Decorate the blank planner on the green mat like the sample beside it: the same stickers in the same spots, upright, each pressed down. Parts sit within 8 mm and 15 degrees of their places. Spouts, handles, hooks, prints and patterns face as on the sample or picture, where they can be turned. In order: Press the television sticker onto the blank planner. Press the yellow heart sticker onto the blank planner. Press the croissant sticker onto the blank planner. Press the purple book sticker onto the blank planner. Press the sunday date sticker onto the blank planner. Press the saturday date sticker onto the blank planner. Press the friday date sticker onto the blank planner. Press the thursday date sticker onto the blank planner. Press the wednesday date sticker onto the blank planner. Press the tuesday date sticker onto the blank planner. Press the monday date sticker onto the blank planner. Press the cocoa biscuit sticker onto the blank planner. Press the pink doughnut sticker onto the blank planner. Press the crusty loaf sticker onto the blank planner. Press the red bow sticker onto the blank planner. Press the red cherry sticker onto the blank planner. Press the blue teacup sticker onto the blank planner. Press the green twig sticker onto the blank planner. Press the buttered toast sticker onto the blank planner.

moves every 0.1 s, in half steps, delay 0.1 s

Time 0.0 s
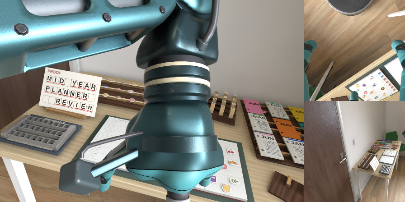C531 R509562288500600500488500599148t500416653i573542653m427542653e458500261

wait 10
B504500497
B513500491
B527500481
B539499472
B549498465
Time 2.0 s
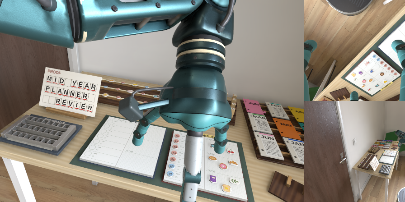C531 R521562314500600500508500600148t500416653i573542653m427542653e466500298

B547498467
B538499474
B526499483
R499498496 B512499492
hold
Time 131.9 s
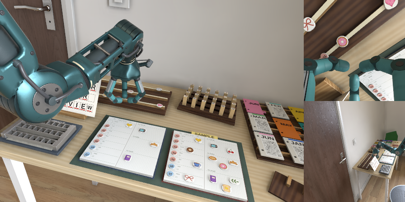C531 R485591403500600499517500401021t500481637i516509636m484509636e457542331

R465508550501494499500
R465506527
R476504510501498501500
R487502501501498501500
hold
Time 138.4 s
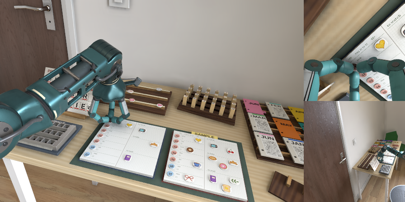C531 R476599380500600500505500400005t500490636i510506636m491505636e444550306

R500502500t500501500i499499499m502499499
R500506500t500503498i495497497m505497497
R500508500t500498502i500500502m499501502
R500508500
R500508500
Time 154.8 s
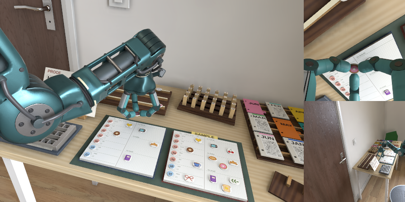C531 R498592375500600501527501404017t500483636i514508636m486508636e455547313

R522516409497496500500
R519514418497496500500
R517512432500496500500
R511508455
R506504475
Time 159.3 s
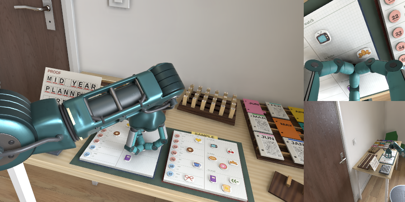C531 R503600353500600500540500408005t500489637i509505636m491505636e453549305

R497484503t500497500i503502500m497501500
R492476520t500493499i507504499m493504499
R485472541t500492499i508504499m493504499
R478474565500502500500m494503500
R475478585500504500500
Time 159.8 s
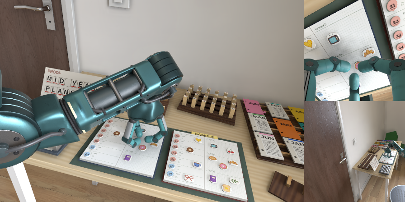C531 R500595359500600500539500408021t500481636i516509636m484509636e454548308

R474480592
R475482596500502500500
R476490598501504501500
R476496598503504500500
R478500596
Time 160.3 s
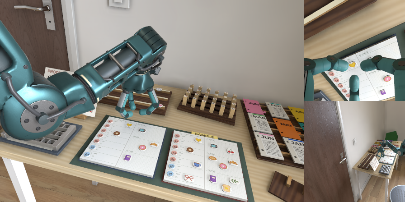C531 R494591386500600499536500407025t500479636i518511636m482510637e458544322

R475500596503504500500
R469500593
R461500591500502500500
R451498584500504500500
R438498577
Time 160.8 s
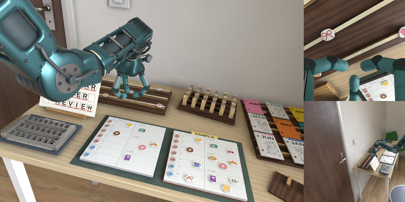C531 R483591414500600499533499406025t500479636i518511636m482510637e459537339

R425500564503502500500
R418500554501504499500
R413500546
R411500541503502500500
R420506536501502501500
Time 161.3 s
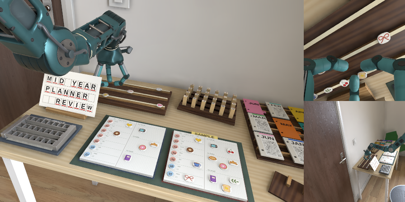C531 R463591427500600499531499405025t500479636i518511636m482510637e451533348

R435508529500502500500
R456506519500502500500
R473504510
R487502504
hold
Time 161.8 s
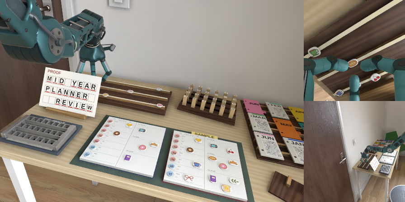C531 R450592433500600500529500404025t500479636i518511636m482510637e446531351

hold
hold
R504516499501500507500
R506530497504500513500
R504526499
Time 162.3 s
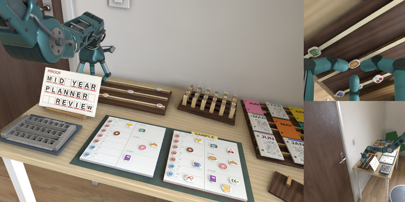C531 R450596433495600501529503404025t500479636i518511636m482510637e447531351

R503514500
hold
hold
Rt500504500i499499501m503498500
Rt500506500i497498501m505497500
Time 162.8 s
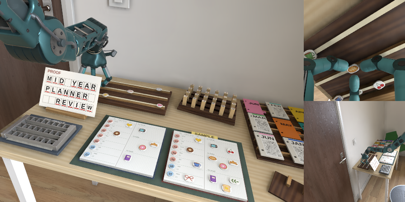C531 R450597433495600502529503404024t500480636i518510636m482510637e447531351

hold
Rt500501500i496498501m503498500
Ri499500500m502499499
Rt500502498i497498498m504498497
Rt500505497i495497496m506496495
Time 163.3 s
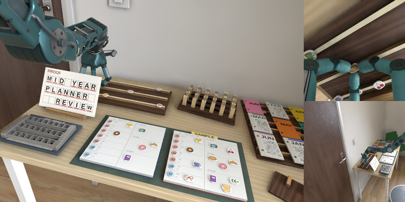C531 R450597433495600502529503404016t500484636i514508635m487508637e447531351

Ri495497497
hold
hold
R497494500497500494500
R501486499497500489500
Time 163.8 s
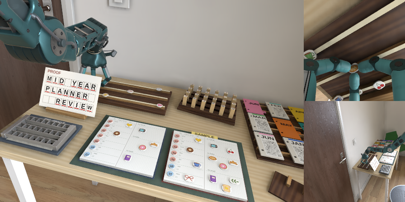C531 R450596433497600501530501404016t500484636i514508636m487508636e447531351

R518476493
R541472481500502497500
R568476471
R585484463
R592492459
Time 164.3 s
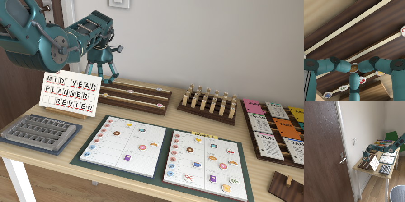C531 R464591427500600501529501404016t500484637i514508636m487508636e452534346

R590498454
R586500444499502499500
R577500433
R562500421
R549500411499502501500
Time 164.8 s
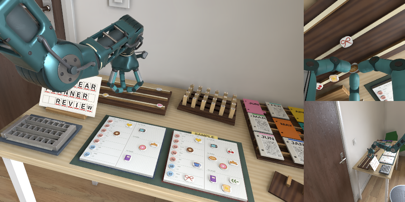C531 R486590410500600501528501404016t500484637i514508636m487508636e459539335

R536502404
R525504401
R521510399
R518516400499502499500
R519516398
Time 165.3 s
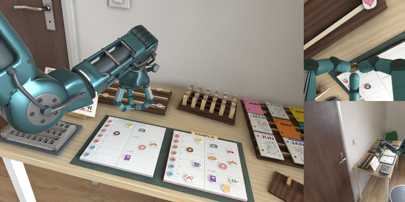C531 R493592383500600501526501404016t500484637i514508636m487508636e455547316

R518514400
R517514412
R515512428499502501500
R512508450
R508504472
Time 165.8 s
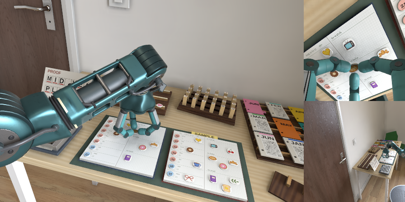C531 R497596361500600501525501403016t500484637i514508636m487508636e449550305

R504502487
hold
hold
hold
R499512501499506499500
R500524500499512499500
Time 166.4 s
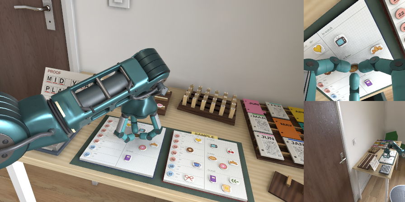C531 R498596359500600500525500403016t500484637i514508636m487508636e449550304

R500524500500510500500
R500516500
R500510500501502499500
Rt500504497i497498498m504498497
R500504500500500500500t500501499i499499499m502499499
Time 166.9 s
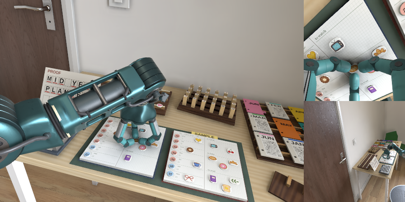C531 R498600359501600500519500402016t500484636i514508636m487508636e447550304

Rt500499500i501500500m499500500
R500502500t500498500i501501500m499501500
Rt500497501i502501500m498501501
Rt500497501i503502500m497502501
Rt500497501i502501500
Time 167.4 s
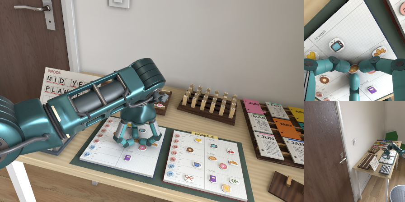C531 R498601359500600500519500402019t500482636i516509636m486508636e448550304

Rt500497501m497502501
Rm497502501
Rt500498501i499500500
Rt500498501
Rm498501501
hold
Rt500502501i499499501m501499501
R499496501t500505500i497498501m504498500
R499490501
R500490500t500505500i496498500m505497500
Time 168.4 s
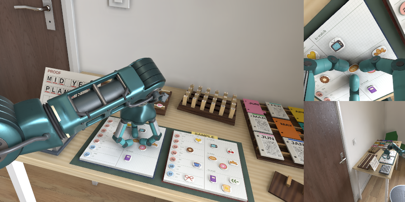C531 R498600360500600500519500402018t500483637i515509637m485509637e448550304

R500494500t500504500i495497500m504498500
Rt500504500m504498500
Rt500502498i496498497m504498497
Rt500507495i490494492m510494492
R501500501t500501499i498499499m502499499
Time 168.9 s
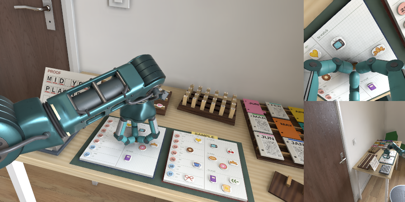C531 R498599360500600500519500402005t500488635i509505635m491505635e448550304

R501504501t500503498i495497497m505497497
R500508500t500498503i503502503m498501503
R500508500m498501502
R499508499
hold
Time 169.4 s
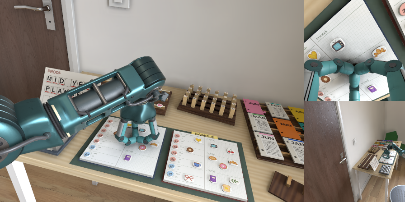C531 R498600360500600500519500402003t500489636i509505636m492505636e448550304

hold
R500502500m498501501
R500498500i501501501
R500490500
R497482503t500497501i503502501m496502501
R494476520t500491500i507504500m493504500
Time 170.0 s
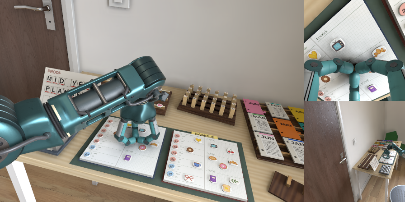C531 R498599360500600500519500402006t500489637i510506636m490506636e448550304

R493474541t500490500i509505500m491505500
R492474565
R489478582
R486480591
R483484593
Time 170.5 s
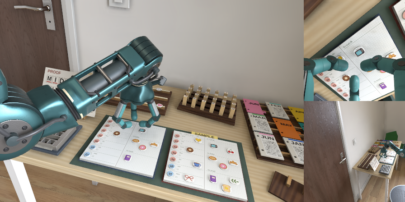C531 R495592378500600500519500402027t500478637i519511637m481511637e454548314

R483490593501498501500
R485496592
R485498592
R485500592
R486500593501498499500
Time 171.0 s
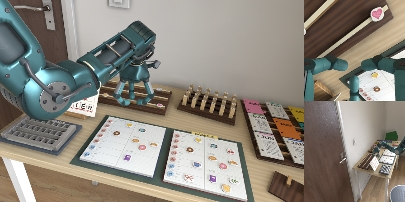C531 R491591401500600500520500402027t500478637i519511637m481511637e460541331

R485502592
R485504581
R489508565
R493506544
R496502527
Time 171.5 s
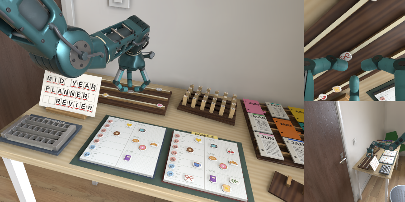C531 R487592424500600500521500402027t500478637i519511637m481511637e462530347

hold
R500500503
hold
hold
R501516499503500506500
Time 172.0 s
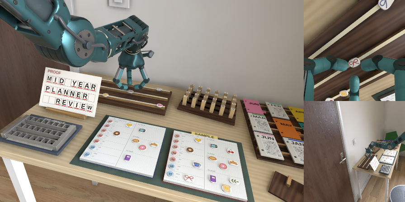C531 R487592425500600500521500402027t500478637i519511637m481511637e463529348

R503532500504500513500
R503526500
R500512500
R500504500
hold
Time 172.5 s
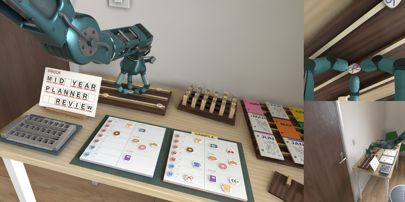C531 R487597425495600502520503402027t500478637i518511636m481511637e465528349

hold
Rt500503500i498499501m503499500
Rt500506500i497498501m504497500
Ri496498501
Rt500504500i496498501m504498500
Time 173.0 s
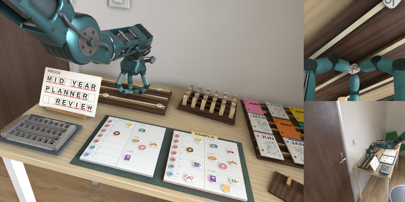C531 R488597425495600502520503402019t500483637i516509636m484509637e465528349

Rt500500499i499500500m501499499
Rt500502497i498499498m504498496
Rt500503496i497498497m506496495
Rm505497496
Rt500503498
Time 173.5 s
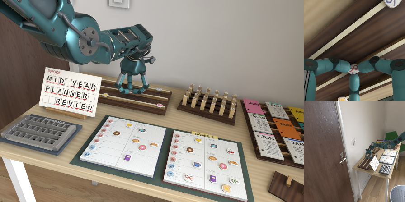C531 R487597425495600502521503402018t500483636i514508635m485509636e465528349

hold
hold
R497494500497500494500
R497484497497500489500
R498476479497500492500
R497474455
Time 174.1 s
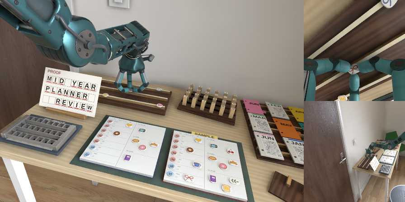C531 R487594423500600500521500402018t500483636i514508635m485509636e462531346

R498476431500498500500
R498484411
R495492400500498500500
R491498398
R491502398499498501500
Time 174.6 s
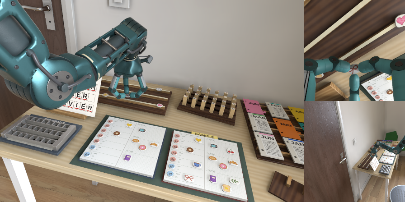C531 R485590397500600501522501403018t500483636i514508635m485509636e456544326

R491502398499496501500
R490502397
R488504398497498500500
R488510398497498500500
R488516398m505496496
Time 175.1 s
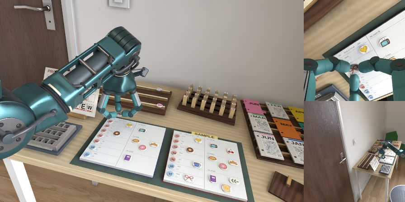C531 R482592368500600501525501403018t500483636i514508635m485509636e445550305

R488518398500498500500
R488516401m505496497
R490514414497498500500m505496497
R491512429497498500500m505496497
R496508451m505495496
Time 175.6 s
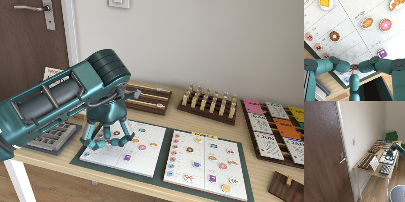C531 R480595347500600501526501403018t500483636i514508635m485509636e431550292

R496504470m505495496
R499502487m505495496
Rt500503499m505495496
Rm505495496
Rm505495496
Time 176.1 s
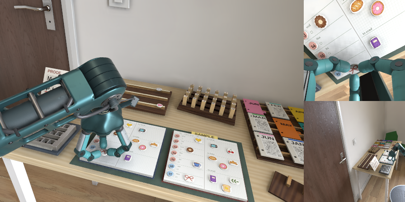C531 R479596342500600500526500403018t500483636i514508635m485509636e428550291

R500502500m505495496
R500512500t500503498m505495496
R501522501m505495496
R501522501m505495496
R501516501m505495496
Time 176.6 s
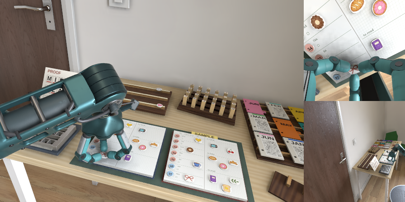C531 R479600343500600500526500403018t500483636i514508635m485509636e428550291

R500508500i497498498m505495496
R500504500t500502499i498498499m504496497
Rt500501500i499499500m501499499
Rt500499500i501500500m499500500
Rt500498500i501501500m499501500
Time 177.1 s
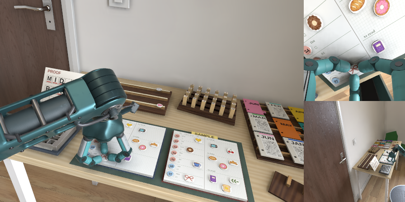C531 R479601343500600500526500403018t500483636i515508636m485509636e428550291

Rt500497500i502501499m498501500
Rt500496501i503502500m497502501
Ri502501500m497502501
Rt500497501m497502501
Rm497502501
Rt500498501
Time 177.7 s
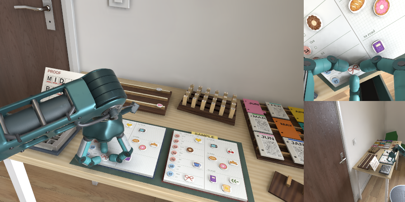C531 R479601343500600500526500403025t500479636i517510635m481511636e428550291

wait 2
R500494500t500505501i496498501m504498501
R500488500t500510500i492496501m509495500
R500490500t500503498i497498499m504498498
R500494500t500508495i490494493m511494493
Rt500503500i497498500m503498500
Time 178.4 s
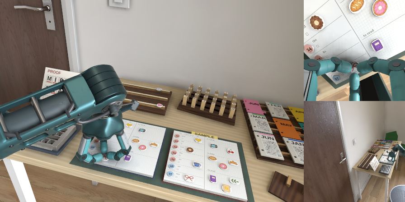C531 R479599343500600500526500403011t500486634i511506634m488507634e428550291

R500500500t500502502
Rt500497502i503501503m498501503
R500502500t500504497i494496496m507496496
R500504500t500502501i500500501m501500501
R500508500t500503499i497498498m503498498
R500508500t500499502i503502502m498501502
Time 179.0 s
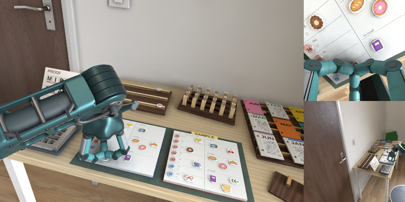C531 R479599343500600500526500403002t500490635i507504635m492505635e428550291

R500508500
Ri502501502
hold
hold
R500500500t500499502i501501502m498501502
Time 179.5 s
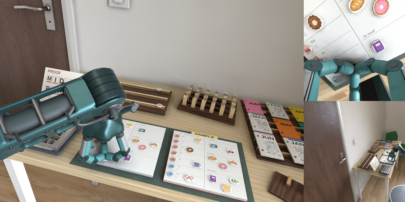C531 R479600343500600500526500403003t500490635i509505635m492505635e428550291

R500496500
R500490500t500498502m498501502
R501484504t500497500i503502500m497502500
R504478521t500492499i507504499m493504499
R509472542t500491499i509505499m492505499
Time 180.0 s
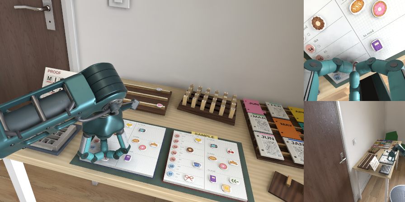C531 R480597344500600500526500403012t500486637i512507637m488507637e430550291

R513474569
R517478588
R516480598
R516482600500498500500
R515490602
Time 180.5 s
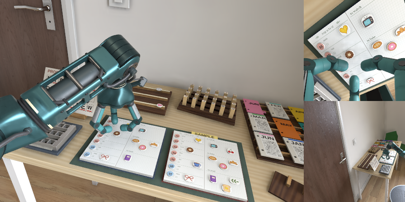C531 R484591368500600499527499404026t500479636i519511636m481511636e445550304

R513496600
R510500600
R510500600
R506498602503498500500
R502498600
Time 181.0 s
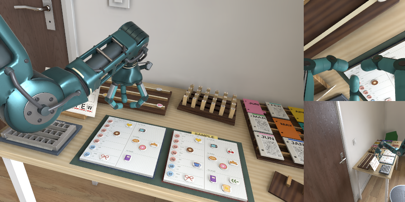C531 R487590399500600499528500404026t500479636i519511636m481511636e456544325

R489500599
R472500593
R445500575
R424500554501498499500
R407500529
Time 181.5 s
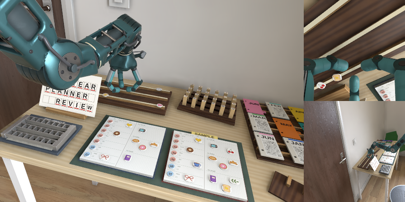C531 R476591418500600499528499404026t500479636i519511636m481511636e456536341

R402500510
R412506498
R428508493501498501500
R450508493
R472504494
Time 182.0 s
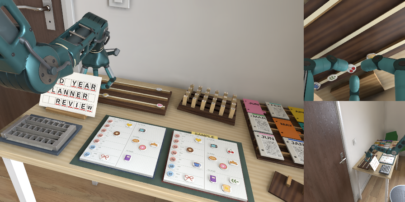C531 R455592419500600500529500404026t500479636i519511636m481511636e447540337

R486502497
hold
hold
hold
R501516496501500507500
R500530492503500511500
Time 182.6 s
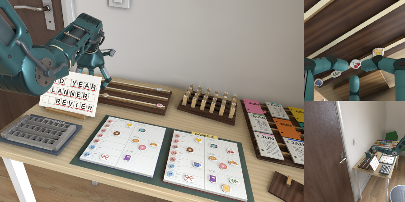C531 R453592419499600501530501404026t500479636i519511636m481511636e446541336

R501526493503500508500
R501514496
hold
Ri500500501
Rt500503500i499499501m502499500
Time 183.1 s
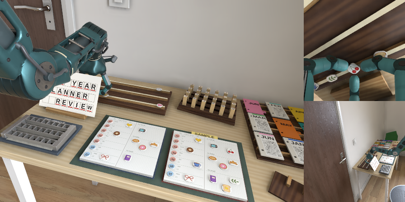C531 R453597417494600502529504404026t500479636i518511636m481511636e447541335

Rt500505500i497498501m504498500
Rt500505500
Rt500504500i496498501m504498500
Rt500500499i499500500m501500499
Rt500501499i497498499m503498498
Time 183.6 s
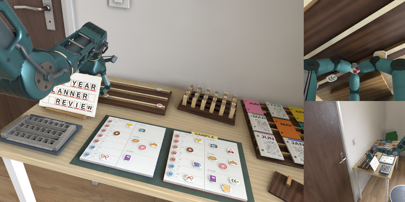C531 R453597417494600502529504404017t500484637i515509636m485509637e447541335

Rt500503497i495497497m506497496
Ri495497497
hold
hold
R497494500497500494500t500504498
